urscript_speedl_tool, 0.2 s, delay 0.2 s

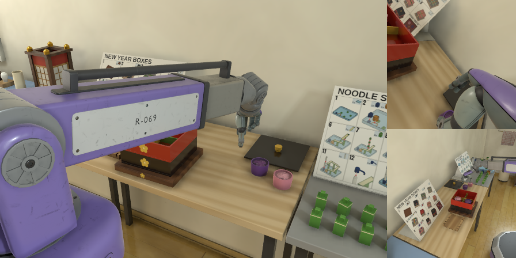R 149 489 910, -1 100 -1, 15 1 99, 63, tips 15 9 122, 24 87 123, 6 87 123, -9 32 78, -18 32 70. Base. Camera 619, 0 45 89, 100 0 0

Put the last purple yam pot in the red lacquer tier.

speedl(in_tool([-0.091, 0.010, 0.114, -0.01, 0.01, 0.12]), a=5)
rq_move(82)
set_thumb([0.000, 0.000, 0.000])
set_index([0.000, 0.000, 0.000])
set_middle([0.000, 0.000, 0.000])
set_ring([0.000, 0.000, 0.000])
set_little([0.000, 0.000, 0.000])
set_base([0.000, 0.000, 0.00])
